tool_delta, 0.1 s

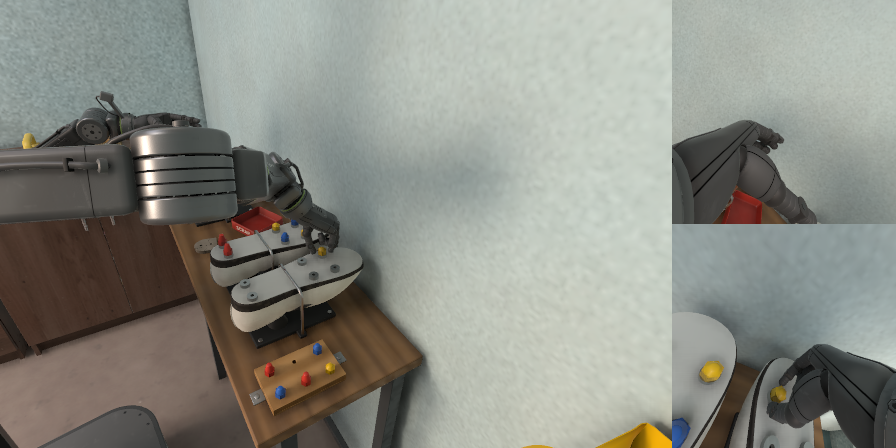R -15 457 634, 0 100 -1, 98 0 19, 13, tips 13 21 104, 13 58 106, 5 36 61, -8 33 53, -18 33 48. L -369 291 901, 93 9 -36, -36 -2 -93, 81, tips 13 10 103, 18 -89 104, 3 -89 105, -11 -90 102, -24 -88 86. Base. Camera 592, 2 53 85, 100 -3 0

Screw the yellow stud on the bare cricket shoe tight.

R499498500500501430501t500500500i500500500m500500501r500500502l501500502 L500500500500500500500 B500500500
